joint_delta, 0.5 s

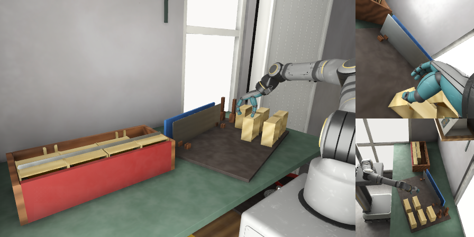R joints 80 64 70 70 -34 51 -42, 525 -305 148, 1 1 -100, 96 26 1, 44, tips 13 11 104, 20 68 105, 6 67 106. Torso joints 585. Base. Camera -61 551 428, 74 -60 -30, -62 -78 2

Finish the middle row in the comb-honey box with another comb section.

R501497500505500498503500t500501500i500499500m500500500 B515420502
